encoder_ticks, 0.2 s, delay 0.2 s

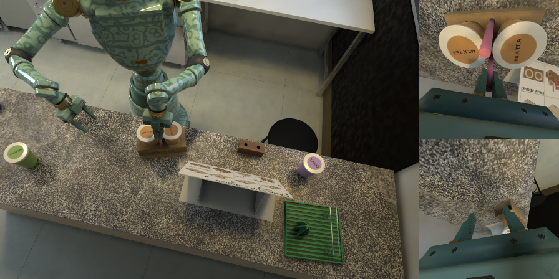R joints 44 57 -38 111 102 -87 9, 485 -243 1017, 30 44 -85, -82 57 0, 61. L joints 66 8 -50 76 78 -115 66, 599 43 1028, 34 -12 -93, 33 94 0, 12. Torso joints 384. Base. Camera 1121 109 2052, -42 13 -90, 19 98 5
2550,2692,1615,3310,3211,1057,2153,61,2799,2134,1480,2910,2936,734,2801,12,384,0,0,2048

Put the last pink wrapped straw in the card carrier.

2550,2692,1615,3310,3211,1057,2153,61,2793,2133,1477,2906,2926,747,2792,28,384,0,0,2048
